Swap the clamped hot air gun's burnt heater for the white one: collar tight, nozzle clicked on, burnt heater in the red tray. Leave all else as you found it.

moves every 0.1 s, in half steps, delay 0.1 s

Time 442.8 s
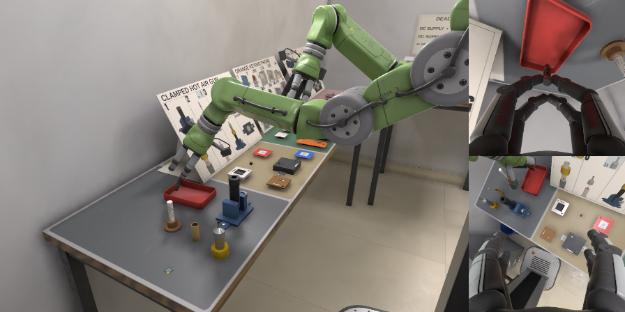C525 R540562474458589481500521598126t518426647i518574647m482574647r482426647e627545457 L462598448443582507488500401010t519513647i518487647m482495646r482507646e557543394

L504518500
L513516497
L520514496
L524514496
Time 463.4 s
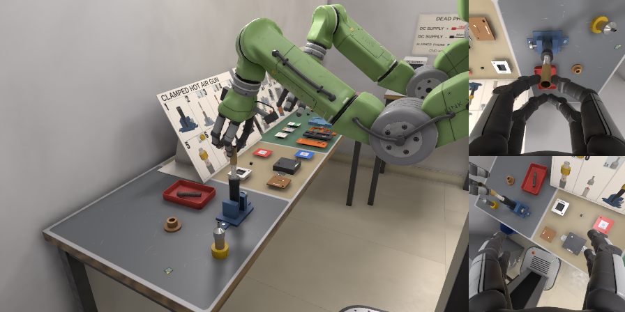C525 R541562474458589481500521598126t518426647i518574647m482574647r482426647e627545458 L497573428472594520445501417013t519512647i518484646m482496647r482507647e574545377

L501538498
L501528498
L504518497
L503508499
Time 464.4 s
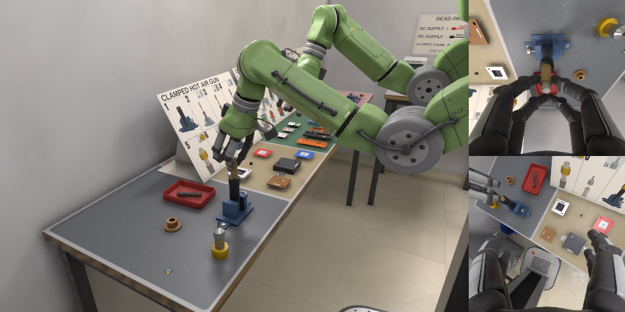C525 R540562474458589481500521598126t518426647i518574647m482574647r482426647e627545458 L497580428472594520445501417013t519513647i518484646m482496647r482507647e575548376

Lt500502500i500498500m500498500r500502500
Lt500502500i500497500m500498500
Lt500503500i500497500m500497500r500503500
Lt500508500i500492500m500488500r500512500
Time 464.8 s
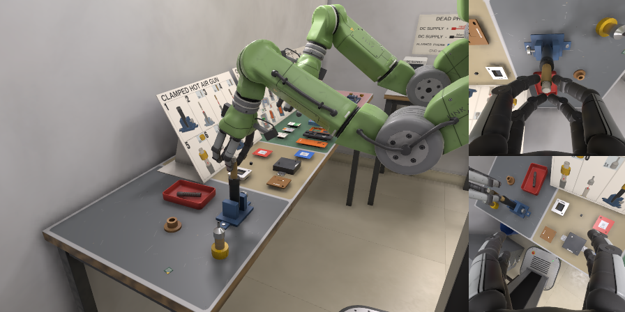C525 R541562474458589481500521598126t518426647i518574647m482574647r482426647e627545458 L497580428472594520445501417019t519515647i518481647m482493648r482510647e575548376

Lt500510500i500489500m500482499r500515499
Lt500507500i500492500
Li500497500
Li500501500r500503500
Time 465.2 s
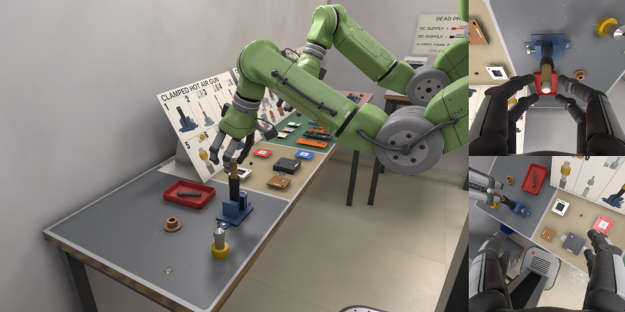C525 R541562474458589481500521598126t518426647i518574647m482574647r482426647e627545458 L497580428472594520445501417038t519525647i518472647m482476647r482524646e575548376

Li500503500
L501492498i500503500
L501478498
L501460498
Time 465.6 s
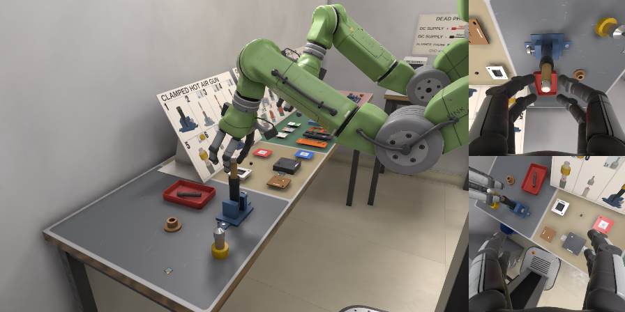C525 R540562474458589481500521598126t518426647i518574647m482574647r482426647e627545458 L497578428472594520445501417035t519525647i518474647m482475647r482525646e575547376

L502442496
L502442492501494498500
L500460482500486496500
L497484470498478490500
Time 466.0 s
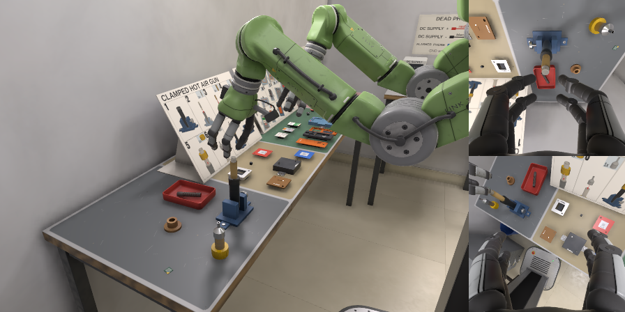C525 R541562474458589481500521598126t518426647i518574647m482574647r482426647e627545458 L497568426472594519449502414034t519525647i518475647m482475647r482525646e573544377

L495502457497472487500
L493514452497466487500
L494516450497466487500
L494516450498466486500
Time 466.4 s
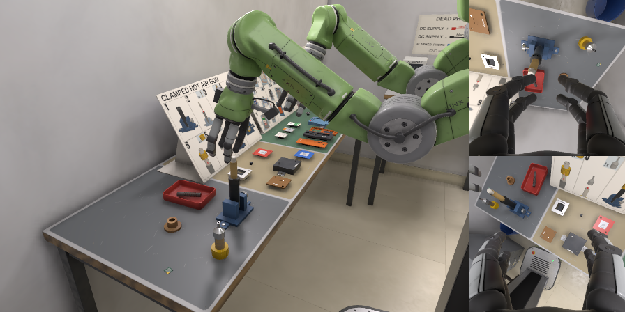C525 R540562474458589481500521598126t518426647i518574647m482574647r482426647e627545458 L495570416477597512469504405034t519525647i518475647m482475647r482525646e571543376

L494516450498464486500
L494516450496464487500
L494516450496466487500
L494516450497466487500
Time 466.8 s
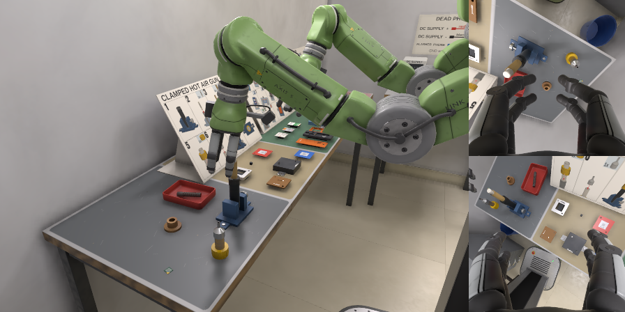C525 R541562474458589481500521598126t518426647i518574647m482574647r482426647e627545458 L494573407484599506492505400034t519525647i518475647m482475647r482525646e569542375

L496518451498466486500
L496522451498464486500
L493528452497464487500
L492542453496468489500
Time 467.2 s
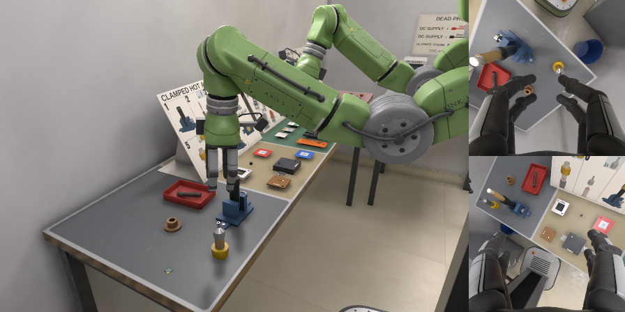C525 R541562474458589481500521598126t518426647i518574647m482574647r482426647e627545458 L493579396494600502521503402034t519525647i518475647m482475647r482525646e566542373

L496560460496474489500e494512490
L498562472499480493500
L501550485
L501528494500496500500
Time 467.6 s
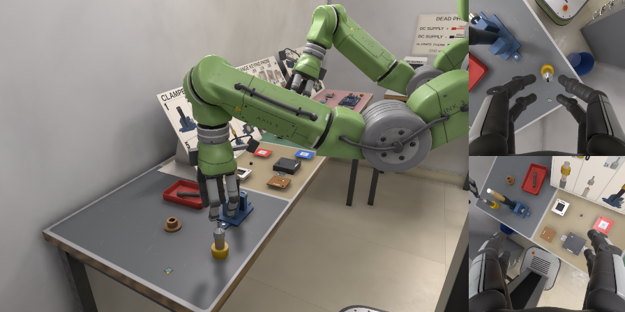C525 R540562474458589481500521598126t518426647i518574647m482574647r482426647e627545457 L492590390500600500534500406034t519525647i518475647m482475647r482525646e565544372

hold
hold
hold
L502500501
L502502501
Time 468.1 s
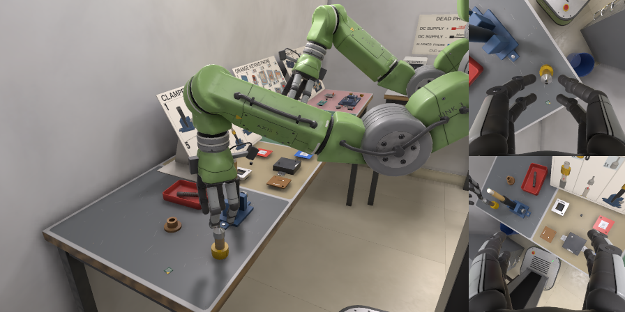C525 R541562474458589481500521598126t518426647i518574647m482574647r482426647e627545457 L492592389500600500535500406034t519525647i518475647m482475647r482525646e565545371

L503512499
L503528499
L501556498
L500578500
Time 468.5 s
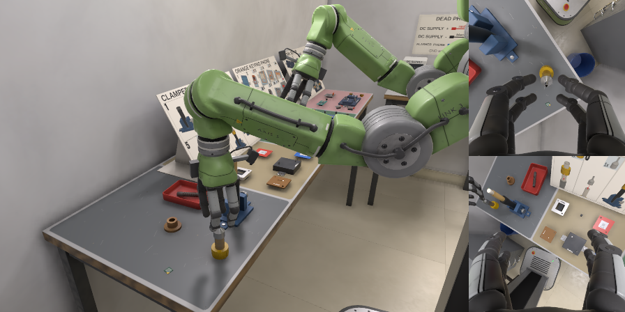C525 R540562474458589481500521598126t518426647i518574647m482574647r482426647e627545457 L492595389500600500535500406034t519525647i518475647m482475647r482525646e566547371

L502582501
L502572501
L503554499
L503534499
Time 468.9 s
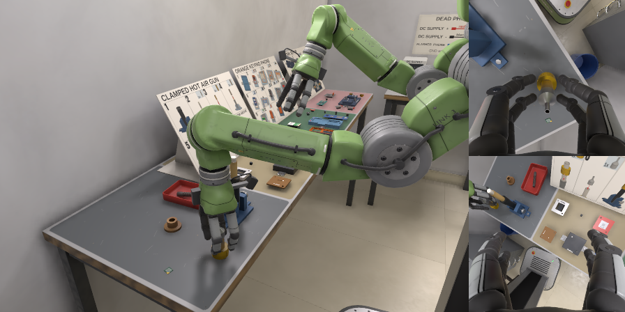C525 R540562474458589481500521598126t518426647i518574647m482574647r482426647e627545457 L492611389501600500535499406034t519525647i518475647m482475647r482525646e566551371

L503516499
hold
hold
hold
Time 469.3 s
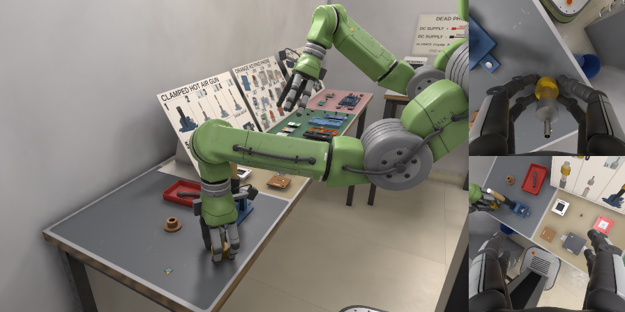C525 R541562474458589481500521598126t518426647i518574647m482574647r482426647e627545457 L492616389500600500535500406034t519525647i518475647m482475647r482525646e567552371

Lt500494500i500505500m500505500r500495500
hold
Lt500494500i500505500m500505500
Lt500494500i500505500m500505500r500495500
Lt500494500i500505500m500505500r500495500
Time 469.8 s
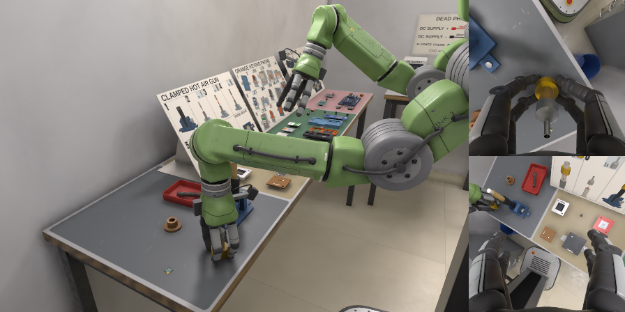C525 R540562474458589481500521598126t518426647i518574647m482574647r482426647e627545458 L492616389500600500535500406025t519520647i518479647m482480647r482521646e567552371

Lt500494499i500505500m500505500r500495500
L502500501t500499499i500505500m500501500r500495500
Li500501500m500499500r500495500
Lt500495498i500505498m500505498r500496498
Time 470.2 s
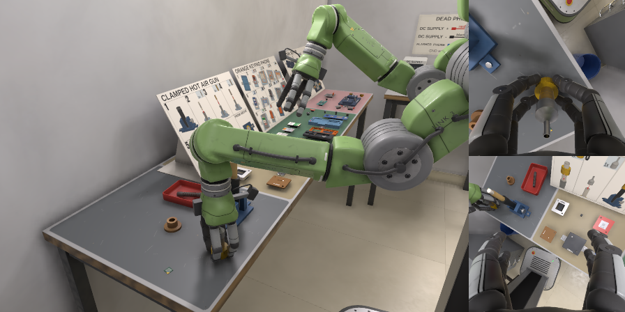C525 R541562474458589481500521598126t518426647i518574647m482574647r482426647e627545458 L492615389500600500535500406017t519516647i518483647m482483647r482516647e567552371

Lt500491497i500509496m500511496r500492496
Lt500488496i500514494m500516494r500488494
hold
L501496498500498500500t499491497m500513495r500489496
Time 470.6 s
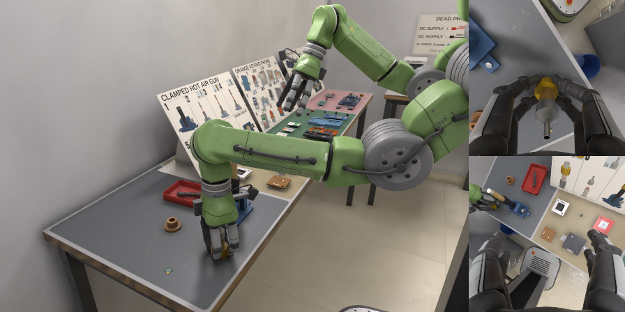C525 R540562474458589481500521598126t518426647i518574647m482574647r482426647e627545458 L492616389500600500535500406014t519514646i518484646m482484646r482514646e567552371

L501490498500494500500
L502478501500486500500
L502466501499476502500
L502460501500474500500
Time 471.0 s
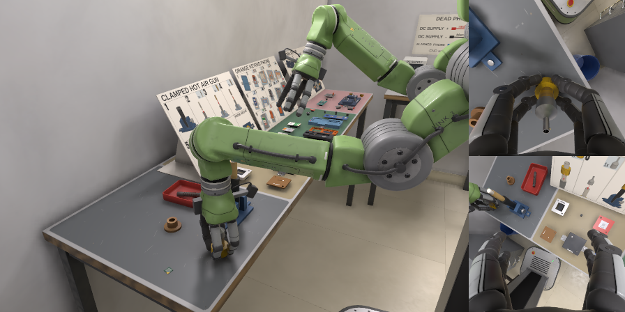C525 R540562474458589481500521598126t518426647i518574647m482574647r482426647e627545457 L492613389500600500542500409014t519514647i518485646m482485646r482514646e567551371

L503460499500476500500
L502450501500480500500
L504432506500488500500
L504414518500488500500
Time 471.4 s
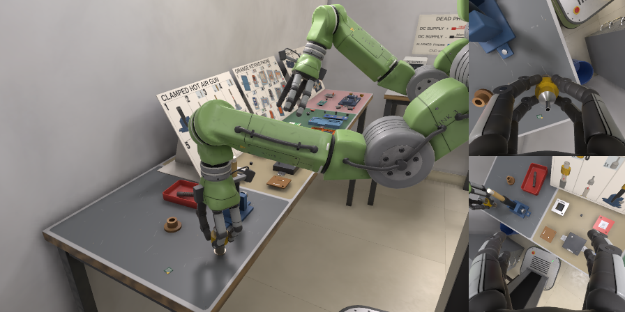C525 R540562474458589481500521598126t518426647i518574647m482574647r482426647e627545457 L492605389500600500555500416014t519514647i518485646m482485646r482514646e567550371

L507404530500484500500
L511404546498476499500
L516414557499470497500
L516424566501466498500
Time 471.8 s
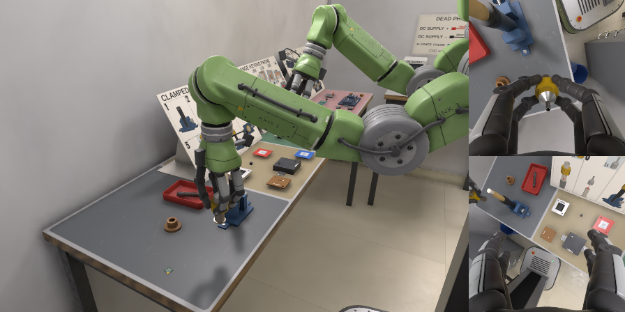C525 R540562474458589481500521598126t518426647i518574647m482574647r482426647e627545457 L493587395499600500565500424014t519514647i518485646m482485646r482514646e565545373

L517432569501464498500
L517438569500462500500
L520440568500462500500
L519442565501464498500
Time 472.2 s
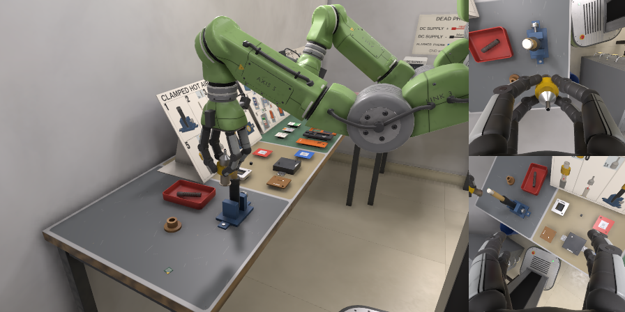C525 R540562474458589481500521598126t518426647i518574647m482574647r482426647e627545457 L496572409499600499582500443014t519514647i518485646m482485646r482514646e562538379

L520442564501464498500
L515456555502468501500
L512478542502476501500
L508502524500486500500
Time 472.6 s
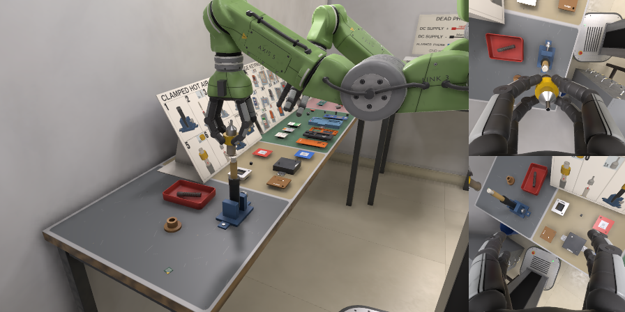C525 R541562474458589481500521598126t518426647i518574647m482574647r482426647e627545457 L500561422500600499594500465014t519514647i518485646m482485646r482514646e561527385

L504520511
L502520501
L503510499502500501500
hold
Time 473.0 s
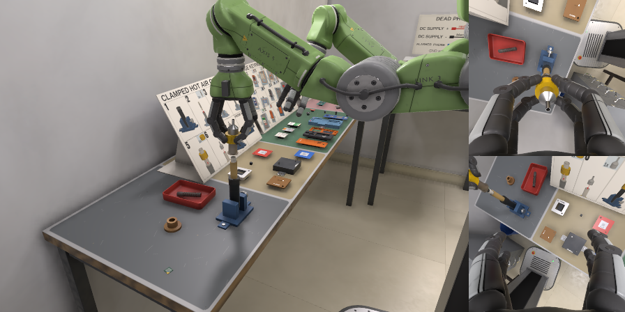C525 R540562474458589481500521598126t518426647i518574647m482574647r482426647e627545457 L501564426500600499596500471014t519514647i518485646m482485646r482514646e561529386

hold
hold
L502504496
L504510497
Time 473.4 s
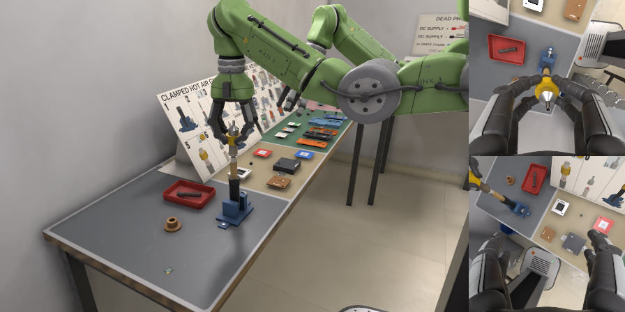C525 R541562474458589481500521598126t518426647i518574647m482574647r482426647e627545457 L501564426500600500596500472014t519514647i518485646m482485646r482514646e561530386

L504516497
L503520499t499490496i500512496e503510499
L501522498e503508499
L503524499e504508497
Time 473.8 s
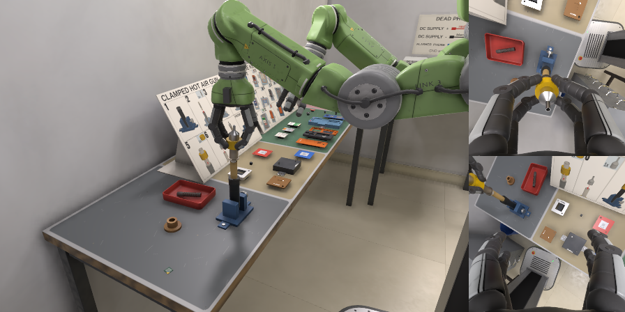C525 R540562474458589481500521598126t518426647i518574647m482574647r482426647e627545457 L501568426500600500596500471014t519514647i518485646m482485646r482514646e561532386

L503530499e505512494
Re497498501 L503538499e504520496
L501538498
L501530498
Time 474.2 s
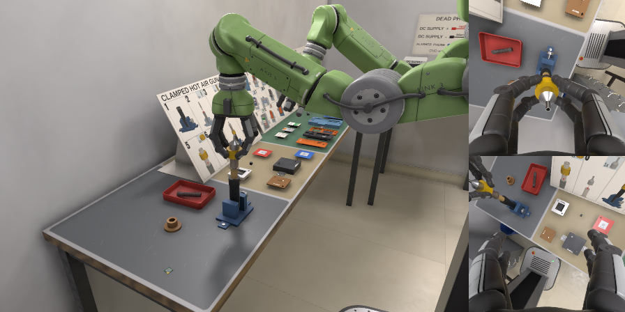C525 R541562474458589481500521598126t518426647i518574647m482574647r482426647e627545457 L501574426500600500596500472014t519514647i518485646m482485646r482514646e563534385

L501516498
hold
hold
hold
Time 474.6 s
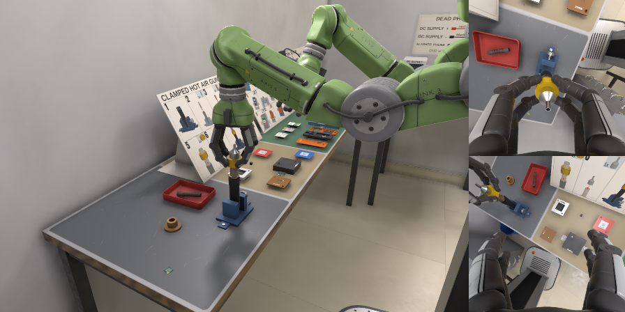C525 R540562474458589481500521598126t518426647i518574647m482574647r482426647e627545457 L501579426500600500596500472014t519514647i518485646m482485646r482514646e563537385

L503508499
L501520498
L500528500
L500530500
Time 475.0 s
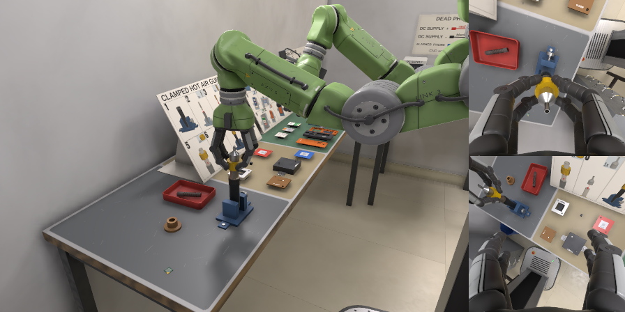C525 R541562474458589481500521598126t518426647i518574647m482574647r482426647e627545457 L501581426500600500596500471014t519514647i518485646m482485646r482514646e563538385

L501528498
L501524498503500499500
L501518498
L503512499500504500500
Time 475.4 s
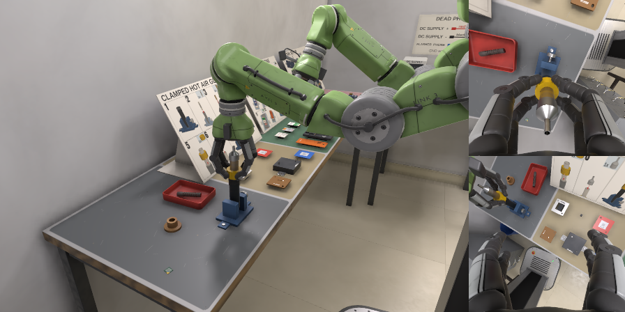C525 R540562474458589481500521598126t518426647i518574647m482574647r482426647e627545457 L501587426500600500596500471014t519514647i518485646m482485646r482514646e563541384

L503506499499522502500
L503502499500546500500
L503502499500574500500
L503502499500598500500
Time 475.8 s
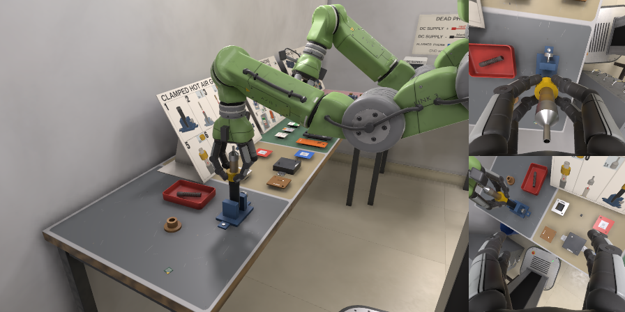C525 R541562474458589481500521598126t518426647i518574647m482574647r482426647e627545457 L501588426500600500587500451013t519514646i518485646m482485646r482514646e564541384

L503502499500610500500
L503502499500612500500
L503502499500612500500
L503502499500612500500
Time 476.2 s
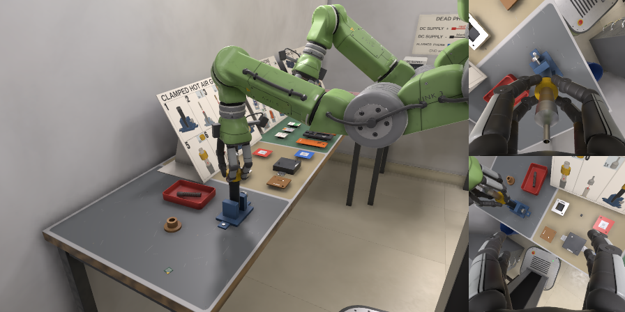C525 R540562474458589481500521598126t518426647i518574647m482574647r482426647e627545457 L500588426500600500519500402013t519514646i518485646m482485646r482514646e564539384

L503502499500612500500e501480498
Re498502504 L503502499500610500500
L503502499500610500500
L503502499500612500500
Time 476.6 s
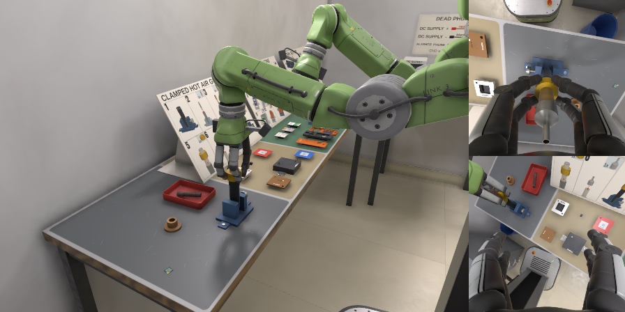C525 R540562474458589481500521598126t518426647i518574647m482574647r482426647e627544457 L500588426500600500452500412013t519514646i518485646m482485646r482514646e564536384

L503502499500612500500
L504502500500612500500
L503502499500610500500
L503502499500610500500
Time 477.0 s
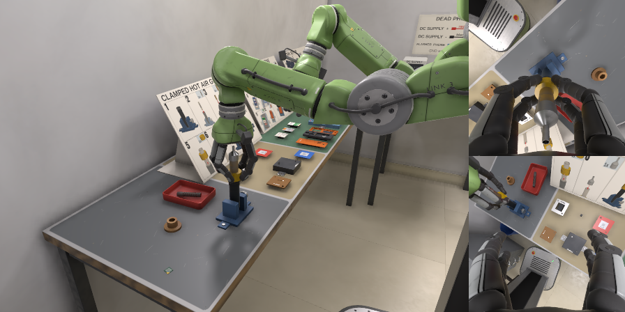C525 R540562474458589481500521598126t518426647i518574647m482574647r482426647e627545458 L500588426500600500403500474013t519514646i518485646m482485646r482514646e565533383

L503502499500612500500
L504502497500612500500
L504502497500610500500
L504502497500610500500
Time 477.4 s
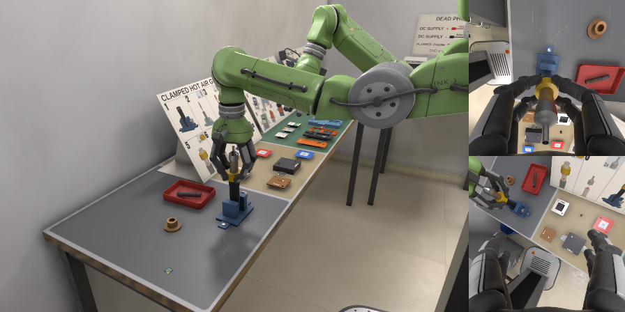C525 R541562474458589481500521598126t518426647i518574647m482574647r482426647e627545458 L500589426500600501414500550013t519514646i518485646m482485646r482514646e565530383

L504502497500612500500
L504502497500612500500
L504502497499612502500
L504502497499610502500
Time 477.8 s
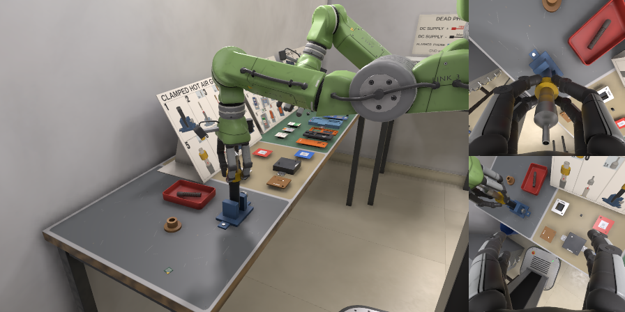C525 R541562474458589481500521598126t518426647i518574647m482574647r482426647e627545458 L500589426500600500476500597013t519514646i518485646m482485646r482514646e565528383

L504502497500610500500
L501500498500610500500
L501500498500612500500
L501502498500604500500
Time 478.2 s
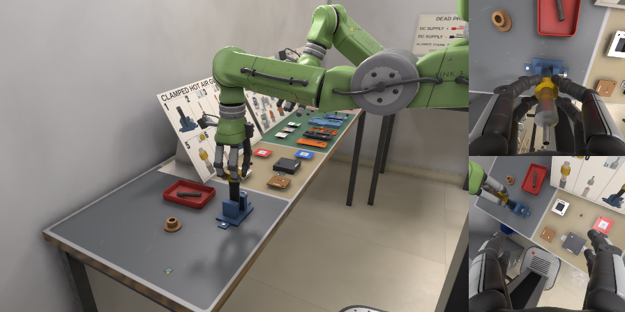C525 R541562474458589481500521598126t518426647i518574647m482574647r482426647e627545458 L500589426500600500561500580013t519514646i518485646m482485646r482514646e565524383

L501502498500566500500
L501500498500526500500
hold
hold
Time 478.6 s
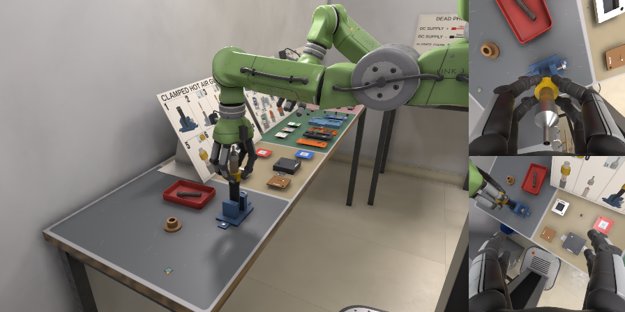C525 R541562474458589481500521598126t518426647i518574647m482574647r482426647e627545458 L500589426500600500581500558013t519514646i518485646m482485646r482514646e565523383

L501500498500502500500t499493497i501510496m501509497r501492497
L501498498500504500500t500498499i500503499m500503499r500497499
Lt500501500i500499500m500499500r500501500
L501498498500498500500t500501500i500499500m500499500r500501500
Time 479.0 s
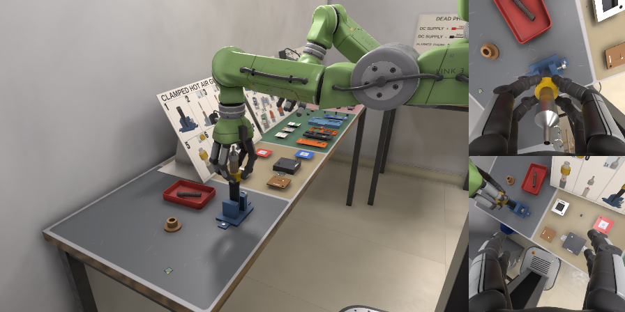C525 R541562474458589481500521598126t518426647i518574647m482574647r482426647e627545458 L500589426500600500583499556015t519515646i518484646m482484646r482515646e565523383

L503498499500478500500t500502500i500498500m500498500r500502500
L503500499499454502500t500502500i500498500m500498500r500502500
L501500498499426502500t500506500i500494500m500494500r500506500
L501500498500404500500t499508500i500493500m500493500r500508501
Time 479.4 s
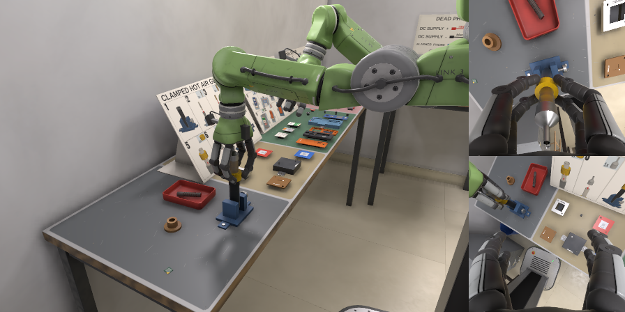C525 R540562474458589481500521598126t518426647i518574647m482574647r482426647e627545458 L500589426500600500568500573021t519518647i518481647m482481646r482517646e565523383

L501498498500394500500i500494500m500495500r500508501
L503498499500394500500t500502500i500498500m500499500r500503500e500510500
L503498499500394500500
L503498499500392500500t500499500i500501500r500499500
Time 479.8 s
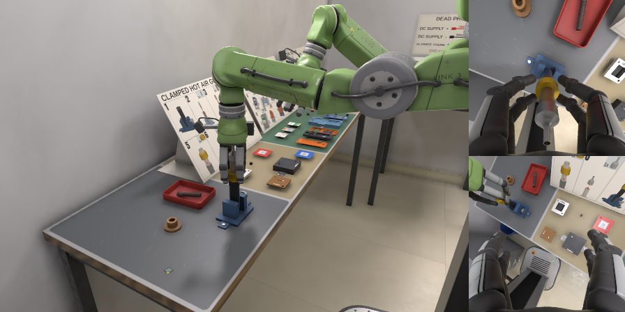C525 R540562474458589481500521598126t518426647i518574647m482574647r482426647e627545458 L501589426500600500500500600033t519524647i518475647m482476646r482524646e565526383

L501498498500392500500
L500500500500392500500
L503500499500394500500
L503498499500394500500
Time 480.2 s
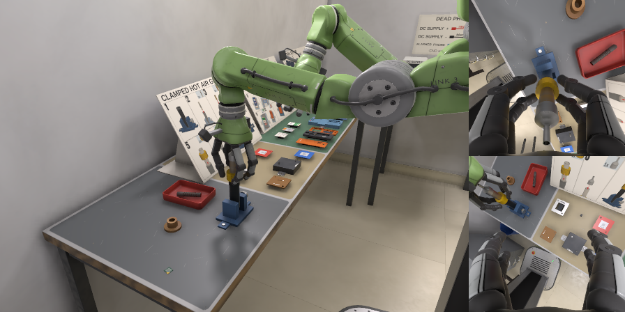C525 R540562474458589481500521598126t518426647i518574647m482574647r482426647e627545458 L501589426500600500424500565032t518524647i518476647m482477646r482523647e565531383

L501498498500392500500
L500498500500392500500
L503500499500394500500
L503500499500394500500e499510502
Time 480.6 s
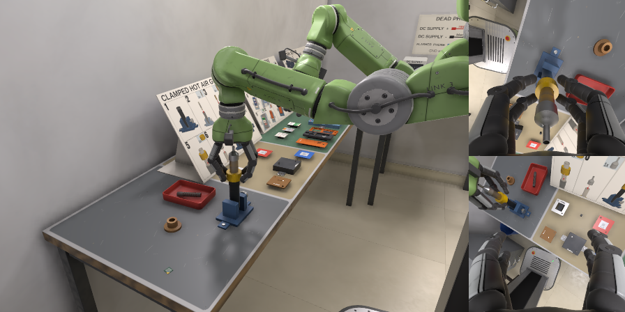C525 R541562474458589481500521598126t518426647i518574647m482574647r482426647e627545458 L500588426500600500400500503032t518524647i518476647m482477646r482523647e565533383

L501498498500392500500
L500498500500392500500
L503500499500392500500
L503500499500394500500
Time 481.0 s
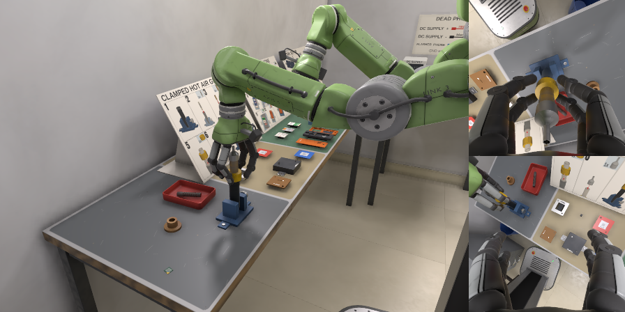C525 R541562474458589481500521598126t518426647i518574647m482574647r482426647e627545458 L501589426500600500434500425032t518524647i518476647m482477646r482523647e565537384

L501498498500394500500
L501498498500392500500
L501498498500392500500
L500498500500394500500
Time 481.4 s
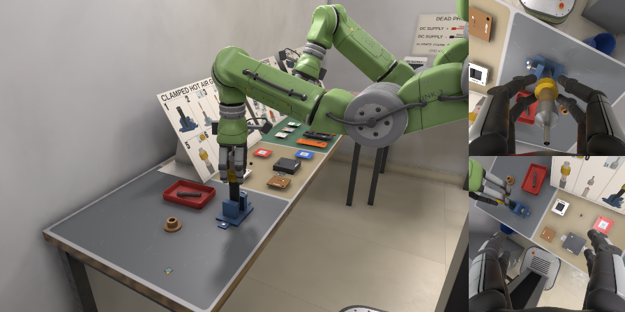C525 R541562474458589481500521598126t518426647i518574647m482574647r482426647e627545458 L501589426500600500495500400032t518524647i518476647m482477646r482523647e564539384

L503500499501394498500
L503498499500392500500
L503498499500392500500e499508502
L503498499500394500500
